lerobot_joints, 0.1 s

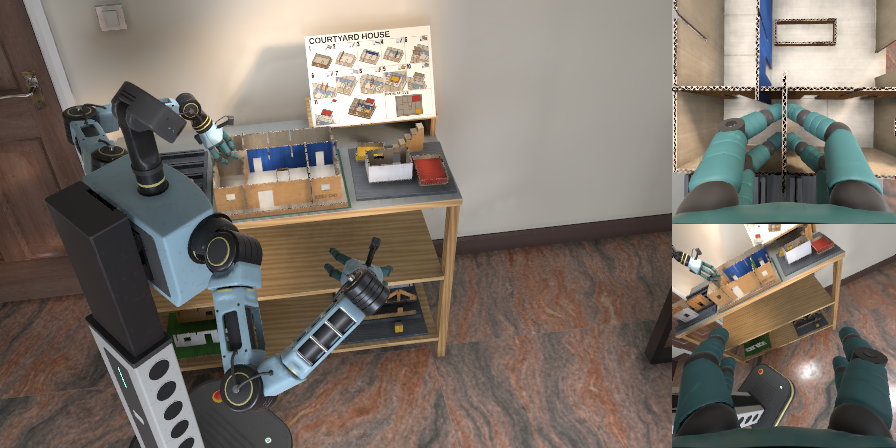R joints -44 36 81 127 -58 94 -116, 283 -395 271, 57 62 -54, 55 -78 -32, 112, tips 19 -66 131, 19 66 131, -19 66 131, -19 -66 131. L joints 74 82 -83 103 -87 58 -111, 506 364 110, 36 -25 -90, -64 -77 -4, 0, tips 19 7 130, 19 -6 130, -19 -5 131, -19 8 130. Torso joints 676. Base. Camera -486 -1118 1307, 53 54 -65, 69 -72 -4
{"right_j1.pos": -44.3, "right_j2.pos": 36.4, "right_j3.pos": 81.2, "right_j4.pos": 127.2, "right_j5.pos": -58.4, "right_j6.pos": 93.5, "right_j7.pos": -115.8, "right_grip.pos": 100, "right_thumb_x.pos": 18.6, "right_thumb_y.pos": -65.8, "right_thumb_z.pos": 131.2, "right_index_x.pos": 18.6, "right_index_y.pos": 65.7, "right_index_z.pos": 131.2, "right_middle_x.pos": -18.6, "right_middle_y.pos": 65.7, "right_middle_z.pos": 131.2, "right_ring_x.pos": -18.6, "right_ring_y.pos": -65.7, "right_ring_z.pos": 131.2, "left_j1.pos": 74.4, "left_j2.pos": 81.6, "left_j3.pos": -82.5, "left_j4.pos": 102.9, "left_j5.pos": -87.1, "left_j6.pos": 57.8, "left_j7.pos": -110.9, "left_grip.pos": 0, "left_thumb_x.pos": 18.9, "left_thumb_y.pos": 7.4, "left_thumb_z.pos": 129.7, "left_index_x.pos": 18.6, "left_index_y.pos": -5.9, "left_index_z.pos": 130.0, "left_middle_x.pos": -18.6, "left_middle_y.pos": -5.3, "left_middle_z.pos": 130.6, "left_ring_x.pos": -18.6, "left_ring_y.pos": 7.9, "left_ring_z.pos": 130.1, "t1.pos": 676.1, "forward.pos": 0.0, "left.pos": 0.0, "turn_left.pos": 0.0}

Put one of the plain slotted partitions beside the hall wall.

{"right_j1.pos": -44.3, "right_j2.pos": 36.5, "right_j3.pos": 81.2, "right_j4.pos": 127.3, "right_j5.pos": -58.4, "right_j6.pos": 93.5, "right_j7.pos": -115.8, "right_grip.pos": 100, "right_thumb_x.pos": 18.6, "right_thumb_y.pos": -65.8, "right_thumb_z.pos": 131.2, "right_index_x.pos": 18.6, "right_index_y.pos": 65.7, "right_index_z.pos": 131.2, "right_middle_x.pos": -18.6, "right_middle_y.pos": 65.7, "right_middle_z.pos": 131.2, "right_ring_x.pos": -18.6, "right_ring_y.pos": -65.7, "right_ring_z.pos": 131.2, "left_j1.pos": 73.5, "left_j2.pos": 81.4, "left_j3.pos": -83.0, "left_j4.pos": 102.6, "left_j5.pos": -87.5, "left_j6.pos": 56.5, "left_j7.pos": -111.2, "left_grip.pos": 0, "left_thumb_x.pos": 18.8, "left_thumb_y.pos": -16.2, "left_thumb_z.pos": 115.1, "left_index_x.pos": 18.6, "left_index_y.pos": 28.2, "left_index_z.pos": 102.8, "left_middle_x.pos": -18.6, "left_middle_y.pos": 31.1, "left_middle_z.pos": 102.2, "left_ring_x.pos": -18.6, "left_ring_y.pos": -28.0, "left_ring_z.pos": 102.7, "t1.pos": 676.1, "forward.pos": 0.0, "left.pos": -0.1, "turn_left.pos": 0.0}
